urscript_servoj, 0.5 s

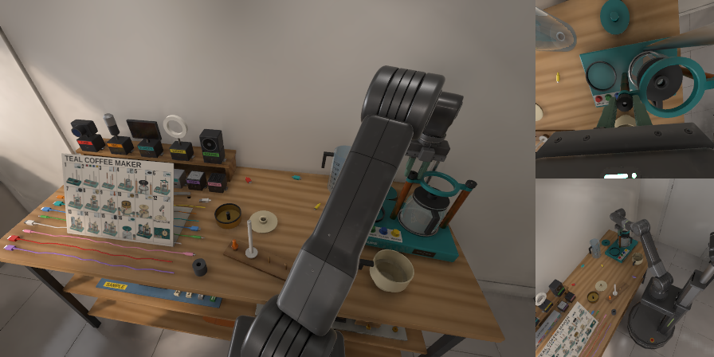R joints 27 53 48 0 79 -16, 621 -355 263, 0 0 -100, -18 -98 0, 27. Torso joints 529. Base. Camera -84 10 780, 76 12 -64, 15 -99 0
servoj([0.4637, 0.9283, 0.8395, -0.0053, 1.3716, -0.2805])
rq_move(193)
set_torso([0.529])
set_base([0.000, 0.000, 0.0000])

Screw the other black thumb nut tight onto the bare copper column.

servoj([0.4624, 0.9276, 0.8405, -0.0027, 1.3758, 0.8062])
rq_move(255)
set_base([0.000, 0.000, 0.0002])
